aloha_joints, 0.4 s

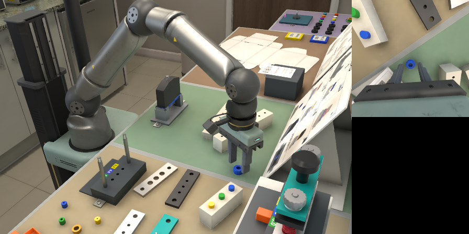R joints -18 37 -40 81 24 70 -84, 615 -75 31, 0 0 -100, -86 50 -1, 40. Torso joints 353. Camera 824 -751 623, -42 73 -54, 88 46 -6
[-0.317, 0.645, -0.698, 1.412, 0.420, 1.230, -1.463, 0.36, 0.353]

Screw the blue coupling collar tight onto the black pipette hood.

[-0.314, 0.656, -0.688, 1.435, 0.426, 1.198, -1.468, 0.36, 0.353]
